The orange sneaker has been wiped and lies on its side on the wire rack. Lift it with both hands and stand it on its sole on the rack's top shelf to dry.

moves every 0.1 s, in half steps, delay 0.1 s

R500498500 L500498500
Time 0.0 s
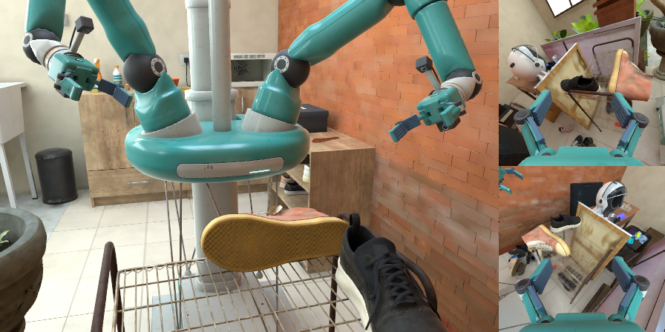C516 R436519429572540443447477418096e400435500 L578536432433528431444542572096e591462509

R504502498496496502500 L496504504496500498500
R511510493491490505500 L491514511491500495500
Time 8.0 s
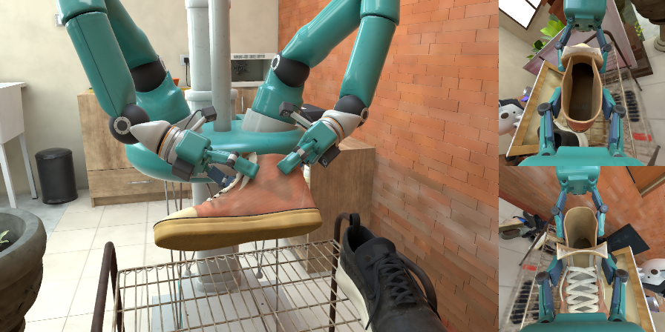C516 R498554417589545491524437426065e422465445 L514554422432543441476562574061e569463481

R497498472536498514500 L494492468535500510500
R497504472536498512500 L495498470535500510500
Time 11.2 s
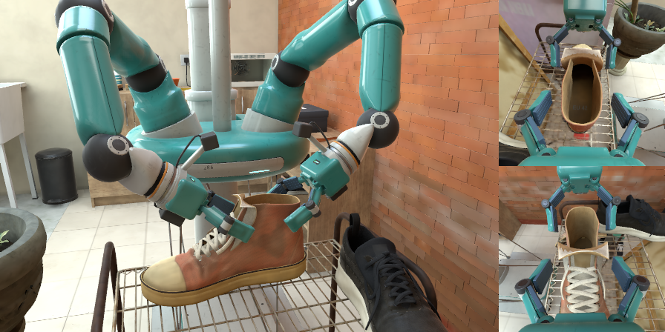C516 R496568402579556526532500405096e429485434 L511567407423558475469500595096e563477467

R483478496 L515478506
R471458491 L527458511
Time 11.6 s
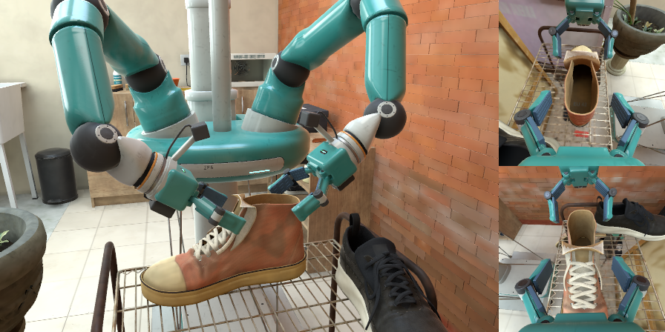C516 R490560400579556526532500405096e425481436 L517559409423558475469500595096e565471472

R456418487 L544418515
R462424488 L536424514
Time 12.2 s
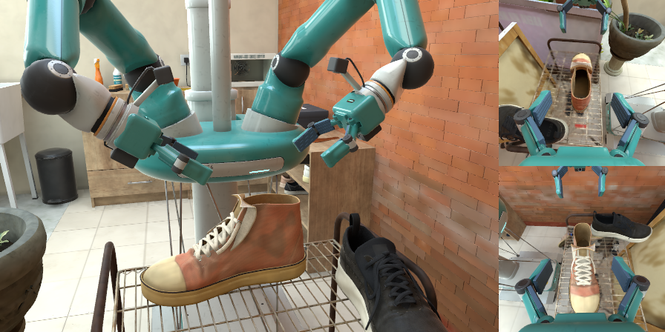C516 R481542397578556526532500405096e420471441 L526541412423558475469500595096e568461482

hold
hold
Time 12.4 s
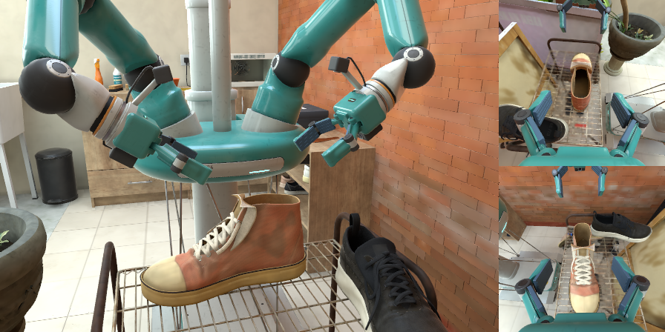C516 R481543397579556526532500405096e420472441 L526541412423558475469500595096e568461482

hold
hold
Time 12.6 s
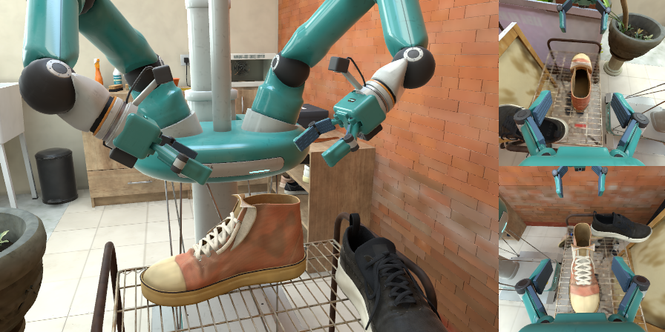C516 R481543397579556526532500405096e420472441 L526541412423558475469500595096e568461482

hold
hold
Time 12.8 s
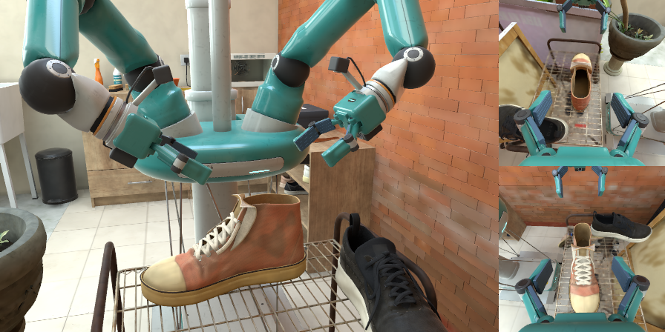C516 R481543397579556526532500405096e420472441 L526541412423558475469500595096e568461482

hold
hold
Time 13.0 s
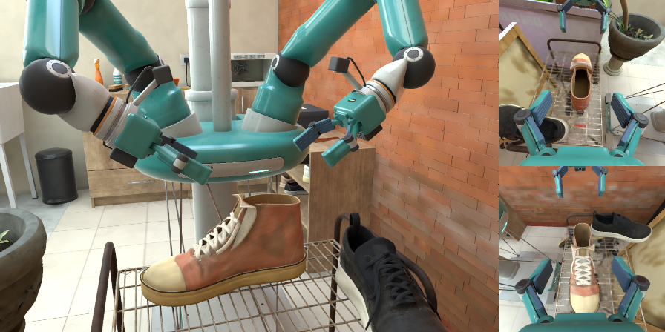C516 R481543397579556526532500405096e420472441 L526541412423558475469500595096e568461481

hold
hold
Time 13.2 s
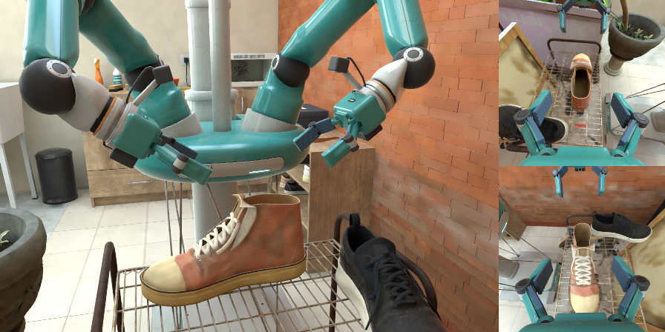C516 R481543397579556526532500405096e420472441 L526541412423558475469500595096e568461481

hold
hold
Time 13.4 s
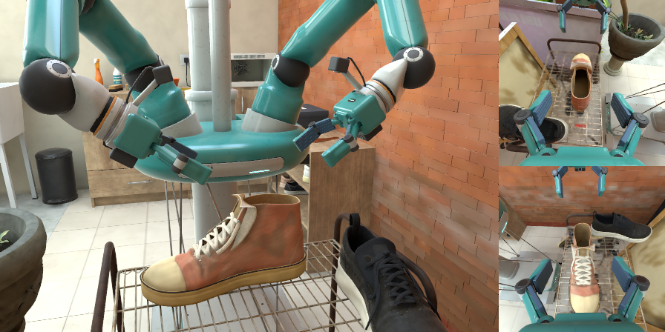C516 R481543397579556526532500405096e420472441 L526541412423558475469500595096e568461481

done
